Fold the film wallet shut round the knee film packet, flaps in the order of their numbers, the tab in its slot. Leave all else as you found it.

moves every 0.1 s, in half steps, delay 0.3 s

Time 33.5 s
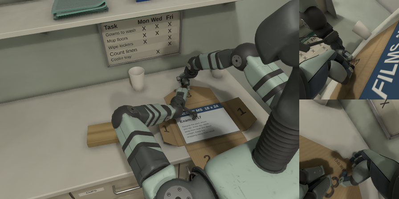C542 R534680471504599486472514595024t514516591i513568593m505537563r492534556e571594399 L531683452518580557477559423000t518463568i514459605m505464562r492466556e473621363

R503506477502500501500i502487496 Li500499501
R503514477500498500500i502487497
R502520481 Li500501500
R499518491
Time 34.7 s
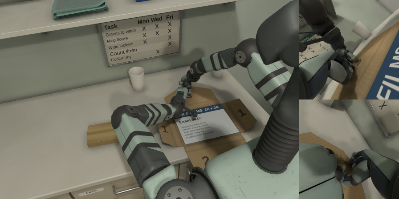C542 R535680466503600490472510595019t514516591i514559591m505537562r492534556e572589397 L531681452517581556477559422000t518463568i515460604m505464562r492466556e472620363

R520458504511480505500 L448456417505536498500
R521478507506484502500 L465476444503524499500i500501500
L490492478501510498500i500502500
Li500501500
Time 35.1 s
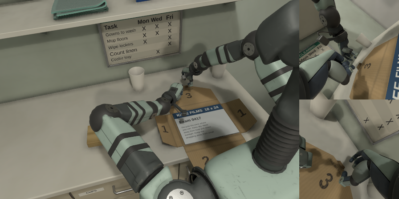C542 R536668467500600502467498594021t514516591i514563592m505537562r492534556e575580393 L523667440529579554462561430000t518463568i515460604m505464562r492466556e460610354

Li500499500
hold
hold
hold
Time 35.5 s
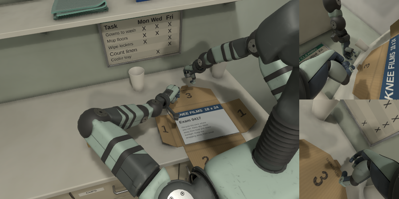C542 R538666469499600503462497593021t514516591i514563592m505537562r492534556e578578393 L520665435533579552458562434000t518463568i515461604m505464562r492466556e454608348

R501498498 L503498497i500499501
R501498498
hold
Li500499500
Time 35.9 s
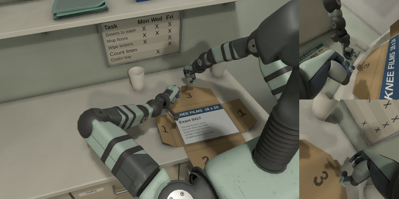C542 R538666468499600503462497593021t514516591i514563592m505537562r492534556e578578393 L520665435533579552458562434000t518463568i515462604m505464562r492466556e454607348

hold
Ri500501500
Rt500493507i499511504m499503509r500500504
Rt500479511i500528505m498520528r499504520
Rt499465506i503537500m498552533r498535540
Rt498461492i505532494m499563519r497569530
